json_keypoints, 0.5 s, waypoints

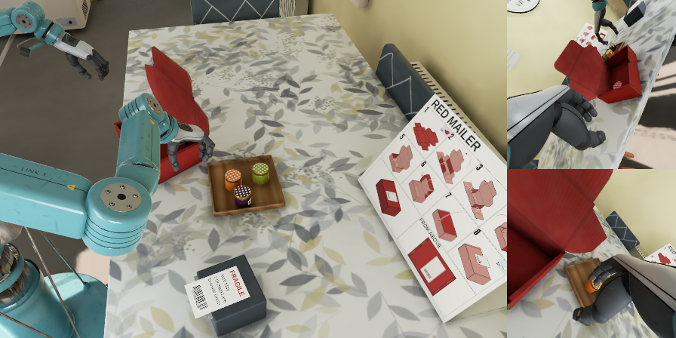R 518 -191 123, -5 0 -100, 100 -3 -5, 60, tips 15 10 125, 21 84 125, 4 84 125. L 473 265 162, 22 0 -98, -63 77 -14, 30, tips 15 -24 124, 21 -69 125, 4 -69 125. Base. Camera 197 -862 831, 43 55 -71, 78 -62 -1
{"right": {"points": [524.1, -191.1, 242.8, 478.3, -189.3, 125.0, 557.7, -191.8, 121.0], "thumb": [15.2, 9.5, 124.5], "index": [21.4, 84.1, 125.4], "middle": [4.1, 84.0, 125.0]}, "left": {"points": [446.8, 265.7, 279.4, 457.1, 284.4, 158.7, 488.5, 245.9, 165.8], "thumb": [15.1, -24.0, 124.0], "index": [21.0, -69.1, 124.9], "middle": [4.0, -69.3, 125.1]}, "base": [0.0, 0.0, 0.000]}

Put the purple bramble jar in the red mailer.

{"right": {"points": [600.1, -302.7, 210.6, 554.7, -295.1, 92.8, 633.5, -308.2, 88.8], "thumb": [15.3, 9.2, 124.5], "index": [21.3, 84.3, 125.4], "middle": [4.1, 84.2, 125.0]}, "left": {"points": [447.1, 265.8, 279.1, 457.2, 284.7, 158.3, 488.8, 246.1, 165.5], "thumb": [15.6, -23.9, 123.8], "index": [21.0, -69.2, 124.9], "middle": [4.0, -68.8, 125.0]}, "base": [0.1, 0.2, 0.000]}
